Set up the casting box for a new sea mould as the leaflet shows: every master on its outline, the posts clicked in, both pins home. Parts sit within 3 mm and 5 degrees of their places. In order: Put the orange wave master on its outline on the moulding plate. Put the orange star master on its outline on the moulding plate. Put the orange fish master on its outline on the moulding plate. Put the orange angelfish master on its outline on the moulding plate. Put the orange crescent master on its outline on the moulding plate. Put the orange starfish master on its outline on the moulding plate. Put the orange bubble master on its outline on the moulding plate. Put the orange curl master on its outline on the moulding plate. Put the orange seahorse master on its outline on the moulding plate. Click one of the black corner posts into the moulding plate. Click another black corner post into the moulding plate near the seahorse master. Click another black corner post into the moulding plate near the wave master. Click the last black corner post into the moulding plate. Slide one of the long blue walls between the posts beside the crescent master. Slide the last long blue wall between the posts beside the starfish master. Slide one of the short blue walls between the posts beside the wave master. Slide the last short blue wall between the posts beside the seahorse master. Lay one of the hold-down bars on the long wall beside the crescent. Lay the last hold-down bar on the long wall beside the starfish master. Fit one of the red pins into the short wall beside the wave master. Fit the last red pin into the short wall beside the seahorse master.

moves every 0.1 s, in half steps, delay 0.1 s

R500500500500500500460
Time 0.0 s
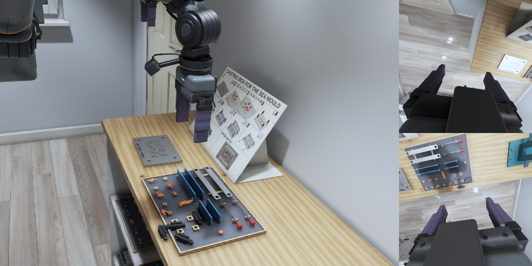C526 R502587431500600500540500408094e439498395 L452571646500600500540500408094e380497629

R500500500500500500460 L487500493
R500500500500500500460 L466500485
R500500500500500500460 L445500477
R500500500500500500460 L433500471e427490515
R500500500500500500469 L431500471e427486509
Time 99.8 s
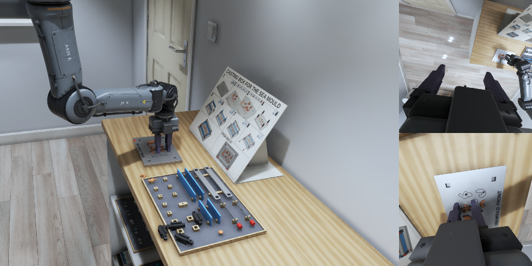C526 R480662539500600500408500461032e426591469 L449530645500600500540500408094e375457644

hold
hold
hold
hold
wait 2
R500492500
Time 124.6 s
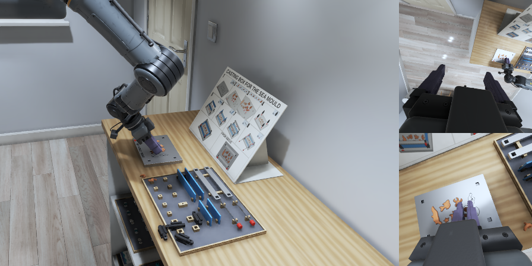C526 R476660536558580515522502402011e481565463 L449530645500600500540500408094e375457644

R500480500500500504500
R500480500499498508500
R500488502496498519500
R500498504493498529500e446542445
R504504500489498535500e438548464
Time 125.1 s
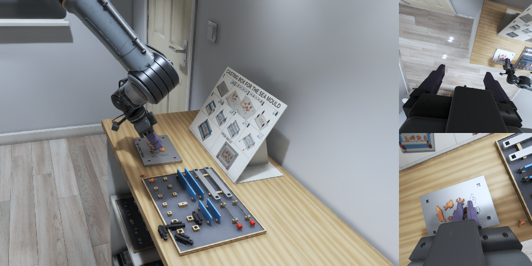C526 R476656537546588513523503403011e475570452 L449530645500600500540500408094e375457644

R506504499488498539500e439548494
R506502499488498541500
R504502498486498544500
R502502498488498539500e482516562
R500500502491500529500
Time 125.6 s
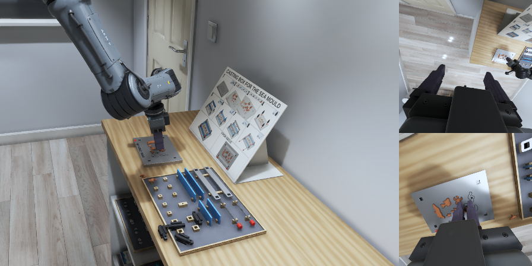C526 R477657536508600503525501403011e462580459 L449530645500600500540500408094e375457644

R500500500494500517500
R500502502497500508500
R502504500
R502504502
R500506500
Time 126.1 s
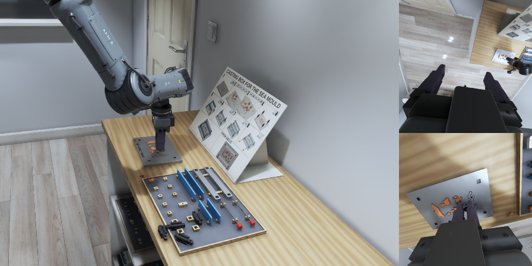C526 R477658536500600500524500403011e463579464 L449530645500600500540500408094e375457644

R500506502
R500504500
R500502500
hold
R500502500
hold
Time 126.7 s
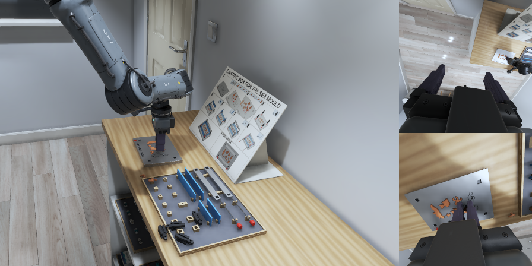C526 R477659536500600500524500403011e463579463 L449530645500600500540500408094e375457644

hold
R500504500500498500500
R500508500
R500508498
R500508500
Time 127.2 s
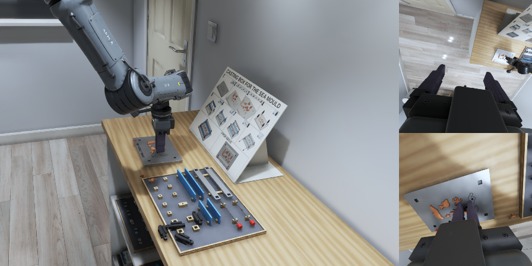C526 R477660536500600500525500403011e463579463 L449530645500600500540500408094e375457644

R500508500
R500506500
hold
hold
R500500500500500500504
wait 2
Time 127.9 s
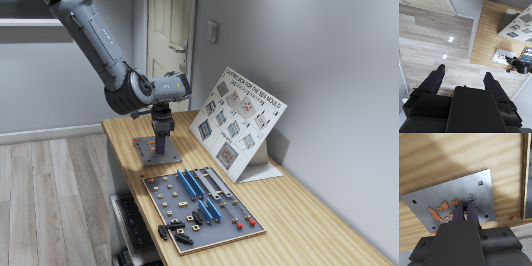C526 R477662536500600500525500403011e463579463 L449530645500600500540500408094e375457644

R500500502
hold
hold
hold
hold
R500490500500500500516
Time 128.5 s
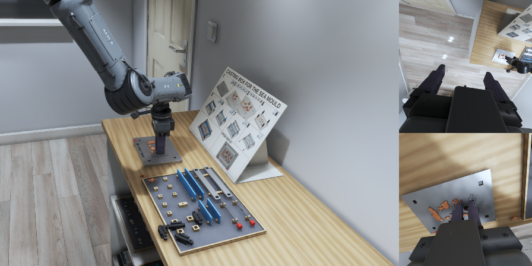C526 R477662536500600500525500403015e463579463 L449530645500600500540500408094e375457644

R500480498
R500470496498494502500
R495464490498484504500e536476502
R492470481497468510500e570450495
R490482463491454515500e580438496
